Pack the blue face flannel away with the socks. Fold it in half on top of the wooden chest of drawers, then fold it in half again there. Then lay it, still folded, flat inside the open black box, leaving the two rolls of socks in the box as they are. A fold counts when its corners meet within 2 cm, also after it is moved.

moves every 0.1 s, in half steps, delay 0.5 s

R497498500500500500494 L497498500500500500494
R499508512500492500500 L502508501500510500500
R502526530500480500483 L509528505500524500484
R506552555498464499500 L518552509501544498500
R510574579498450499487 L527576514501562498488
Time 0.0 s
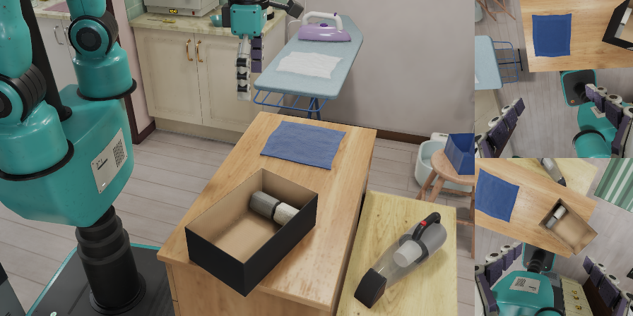C535 R502593436500600500478500402116e398508442 L502592533500600500478500402116e397506530

R514588594498440499500 L533590516501576496500
R513594601498436499489 L537596518501582496488
R512596603498434499500 L537598518501584496500
R512596603498434499489 L535598517502584497489
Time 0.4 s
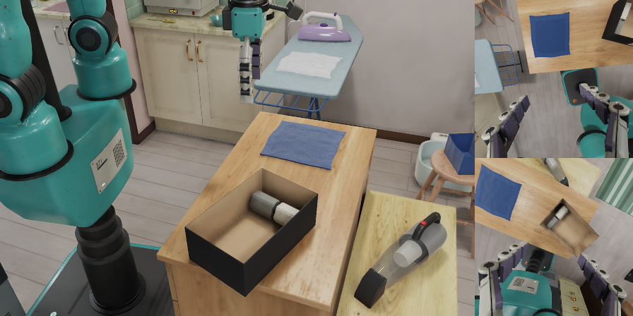C535 R502595437500600500482500402101e398508442 L502593533500600500473500404100e398506530

R510596601498436499500 L535600517502582497500
R511598600498436499490 L535600517502582497490
R511598600498436499500 L535602517501582498500
R513600598498436499490 L533602516501582498490
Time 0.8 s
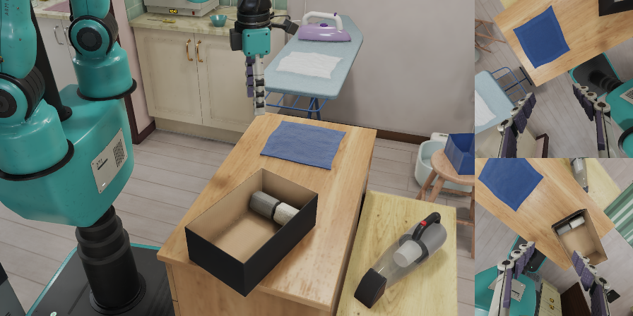C535 R505611453501600498518498402077e405510445 L508610536502600500434501425077e408507530

R511600597500438497500 L533602516501580498500
R512600595501440498495 L535602517501578496495
R510600589500446500500 L535602517501570496500
R509600583500452500497 L536602515502560497497
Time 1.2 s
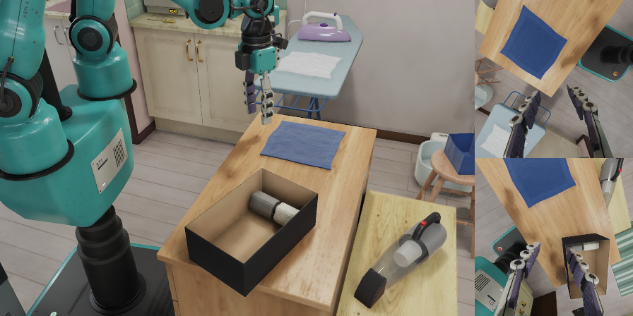C535 R508628470502600497553496415057e416514451 L515627539503600500407503464057e423509532

R507600573500462500500 L535600514501548498500
R507596563500472500500 L535598514501536498500
R505588552500482500500 L530588513500522500500
R504576541 L527576514500512500500
